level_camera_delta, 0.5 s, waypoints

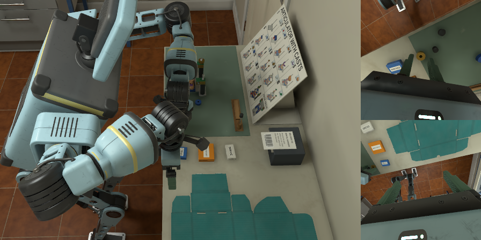R -36 928 582, 0 100 0, 2 0 -100, 110. L -18 1165 900, 0 100 1, 59 -1 81, 37. Base. Camera 1206, -1 78 63, 100 1 0

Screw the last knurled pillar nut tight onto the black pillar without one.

R500500500 L500523500500500499482 B500500500
